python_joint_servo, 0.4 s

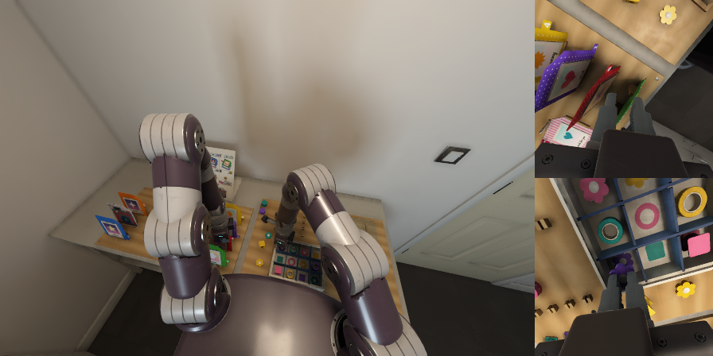R joints -36 53 10 108 0 9 135, 355 25 907, 0 0 -100, -99 15 0, 10. L joints 14 28 4 147 5 0 -88, 284 246 1019, 1 0 -100, -93 -36 -1, 20. Torso joints 835. Base. Camera 20 19 1709, 65 14 -74, 21 -98 0
right.servo_j([-0.628, 0.933, 0.168, 1.883, -0.007, 0.150, 2.353])
right.gripper.move(0.010)
left.servo_j([0.249, 0.497, 0.062, 2.567, 0.087, 0.008, -1.537])
left.gripper.move(0.020)
torso.move(0.835)
base.move(0.000, 0.000, 0.000)

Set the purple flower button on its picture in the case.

right.servo_j([-0.629, 1.030, 0.188, 1.811, -0.009, 0.109, 2.335])
right.gripper.move(0.000)
